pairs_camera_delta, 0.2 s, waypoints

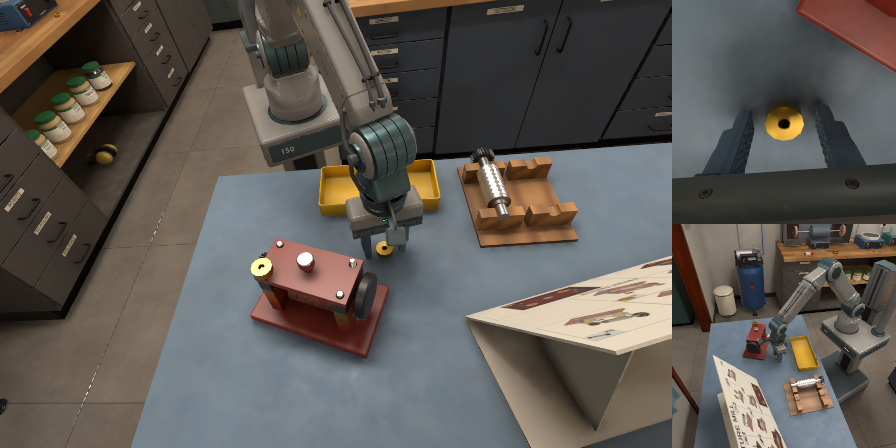R 85 41 639, 12 63 77, -97 22 -4, 50. Camera 548, -12 -62 -77

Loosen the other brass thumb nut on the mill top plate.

position x=-6 y=-25 z=-31 rotation rx=+0.0 ry=-0.1 rz=-0.1
